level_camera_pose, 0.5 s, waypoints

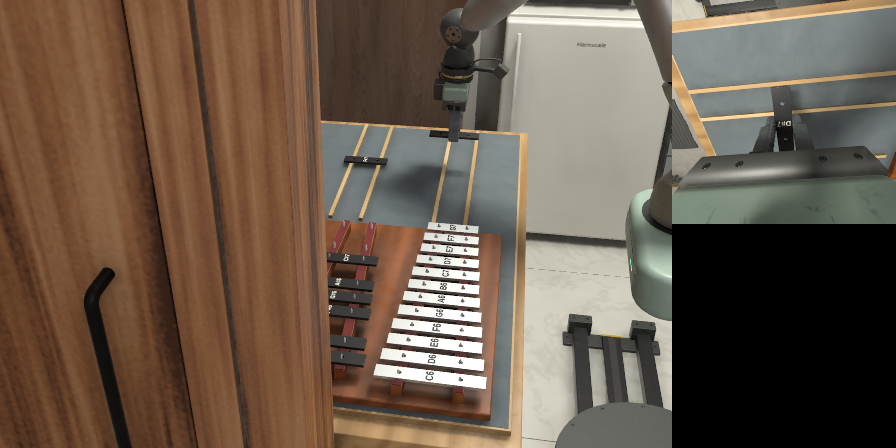R 226 755 1551, 0 100 0, -21 0 -98, 24. Base. Camera 1714, -2 53 85, 100 3 0
R556689638500600500479500402024 B500500500

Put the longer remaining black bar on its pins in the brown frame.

R530687596500600500479500402021
